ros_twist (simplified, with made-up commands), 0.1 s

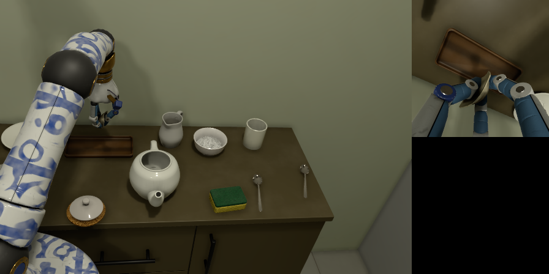R 218 556 123, 0 0 -100, -100 1 0, 4, tips 0 -4 146, 9 8 148, -11 7 147. Camera 263 -436 891, 21 75 -63, 98 -16 13

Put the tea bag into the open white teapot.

twist: {linear: {x: 0.113, y: -0.127, z: 0.150}, angular: {x: 0.00, y: 0.00, z: 0.00}}
gripper: {position: 0.010}
thumb: {thumb_x: 0.000, thumb_y: 0.000, thumb_z: 0.000}
index: {index_x: 0.000, index_y: 0.000, index_z: 0.000}
middle: {middle_x: 0.000, middle_y: 0.000, middle_z: 0.000}
